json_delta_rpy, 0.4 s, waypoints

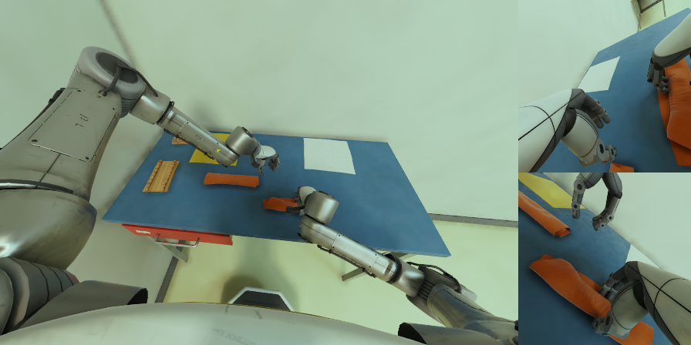R 499 -123 152, 1 0 -100, 100 3 1, 39, tips 14 23 134, 25 78 136, 6 78 135, -11 73 131. L 627 22 215, -1 1 -100, -62 78 1, 39, tips 14 -23 134, 25 -79 135, 6 -78 136, -12 -79 131. Base. Head 6 50. Camera 132 8 795, 64 7 -77, 11 -99 0

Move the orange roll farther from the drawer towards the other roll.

{"right": {"position": {"x": -12.4, "y": 31.5, "z": -0.8}, "rotation": {"roll": 0.0, "pitch": 0.0, "yaw": -0.6}, "grip": 0.34, "thumb": {"thumb_x": 0.1, "thumb_y": 2.5, "thumb_z": -0.3}, "index": {"index_x": -0.2, "index_y": -2.6, "index_z": -0.4}, "middle": {"middle_x": 0.0, "middle_y": -0.1, "middle_z": -0.3}, "ring": {"ring_x": 0.0, "ring_y": -0.6, "ring_z": 0.1}}, "left": {"position": {"x": 0.1, "y": 0.0, "z": 0.0}, "thumb": {"thumb_x": -0.4, "thumb_y": 0.2, "thumb_z": 0.0}, "index": {"index_x": -0.1, "index_y": 0.3, "index_z": 0.0}, "middle": {"middle_x": 0.0, "middle_y": -0.1, "middle_z": 0.0}, "ring": {"ring_x": 0.0, "ring_y": -0.1, "ring_z": 0.0}}, "head": {"pan": 0.1, "tilt": 0.0}}
